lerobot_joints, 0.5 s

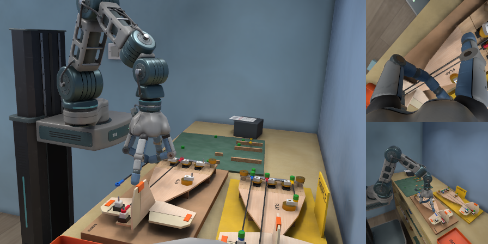R joints 65 -43 16 118 1 46 -30, 443 -283 896, 0 -1 -100, 99 13 0, 0, tips 0 -7 128, 107 0 151, 0 8 128, -106 0 152. Torso joints 576. Base. Camera 848 -1126 1254, -34 91 -24, 93 35 4
{"j1.pos": 65.4, "j2.pos": -43.3, "j3.pos": 16.0, "j4.pos": 117.7, "j5.pos": 0.9, "j6.pos": 45.8, "j7.pos": -30.2, "grip.pos": 0, "thumb_x.pos": 0.0, "thumb_y.pos": -7.4, "thumb_z.pos": 127.6, "index_x.pos": 106.9, "index_y.pos": 0.0, "index_z.pos": 151.2, "middle_x.pos": 0.0, "middle_y.pos": 8.0, "middle_z.pos": 127.5, "ring_x.pos": -106.3, "ring_y.pos": 0.0, "ring_z.pos": 151.6, "t1.pos": 575.7, "forward.pos": 0.0, "left.pos": 0.0, "turn_left.pos": 0.0}

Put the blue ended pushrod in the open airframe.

{"j1.pos": 65.2, "j2.pos": -43.1, "j3.pos": 18.6, "j4.pos": 118.0, "j5.pos": 1.6, "j6.pos": 43.0, "j7.pos": -30.5, "grip.pos": 0, "thumb_x.pos": 0.0, "thumb_y.pos": -5.6, "thumb_z.pos": 126.0, "index_x.pos": 106.3, "index_y.pos": 0.0, "index_z.pos": 151.5, "middle_x.pos": 0.0, "middle_y.pos": 5.6, "middle_z.pos": 125.2, "ring_x.pos": -105.7, "ring_y.pos": 0.0, "ring_z.pos": 152.0, "t1.pos": 575.7, "forward.pos": 0.0, "left.pos": 0.0, "turn_left.pos": 0.0}
